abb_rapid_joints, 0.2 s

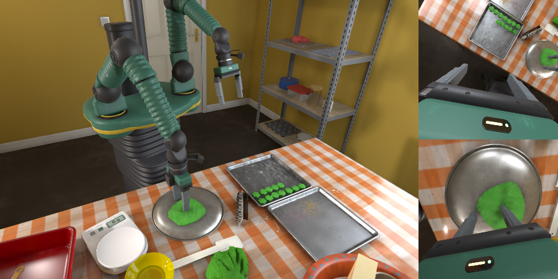R joints 4 47 9 105 -16 26 -63, 503 -176 794, 5 -1 -100, 98 -18 5, 65. L joints -4 -16 -8 135 -1 44 -4, 372 223 1060, 29 0 -96, 0 -100 0, 110. Torso joints 622. Base. Camera 1084 -583 1484, -63 59 -51, 68 73 0
T_ROB_R: MoveAbsJ [4.1,46.7,8.9,105.0,-16.0,26.5,-63.5], vmax, fine, tool0;
T_ROB_R: g_MoveTo 64.9;
T_ROB_L: MoveAbsJ [-3.5,-16.4,-8.3,135.3,-1.2,44.1,-4.0], vmax, fine, tool0;
T_ROB_L: g_MoveTo 110.0;
Set_torso [622.4];
Set_base [0.0,0.0,0.0];

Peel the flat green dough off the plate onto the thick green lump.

T_ROB_R: MoveAbsJ [3.7,48.7,8.4,104.3,-16.3,25.1,-63.1], vmax, fine, tool0;
T_ROB_L: MoveAbsJ [-3.6,-16.0,-8.3,135.0,-1.2,44.0,-3.9], vmax, fine, tool0;
